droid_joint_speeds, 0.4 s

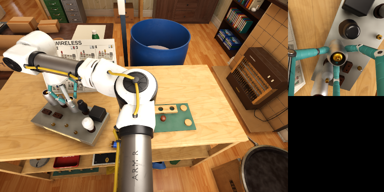R joints 102 35 -96 82 100 -90 -79, 678 -202 119, -3 3 -100, -57 82 4, 41, tips 0 -24 197, 25 15 199, -23 15 199. Torso joints 332. Base. Camera 185 -302 674, 50 -33 -80, -50 -87 4

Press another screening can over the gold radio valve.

[0.00, -0.01, 0.01, -0.01, 0.00, -0.01, 0.00, 0.74, 0.000, -0.031, 0.006, 0.037, 0.023, 0.009, -0.038, 0.023, 0.009, 0.000, 0.000, 0.000, 0.000]
